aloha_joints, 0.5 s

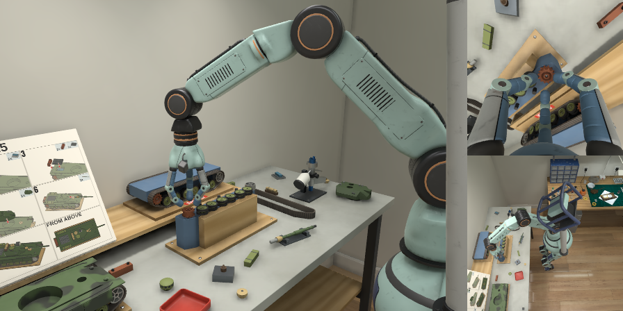R joints -14 31 84 -1 58 9, 527 138 144, -2 1 -100, 100 9 -2, 30, tips 0 -22 147, 21 12 147, -20 11 147. Torso joints 277. Base. Camera -70 825 530, 53 -80 -28, -83 -55 0
[-0.245, 0.542, 1.471, -0.020, 1.015, 0.165, 0.21, 0.000, -0.022, 0.147, 0.021, 0.012, 0.147, -0.020, 0.011, 0.147, 0.277, 0.000, 0.000, 0.000]

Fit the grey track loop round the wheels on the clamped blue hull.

[-0.102, 0.438, 1.624, -0.005, 0.964, 0.344, 0.16, 0.000, -0.020, 0.147, 0.018, 0.010, 0.147, -0.017, 0.010, 0.147, 0.277, 0.000, 0.000, 0.000]
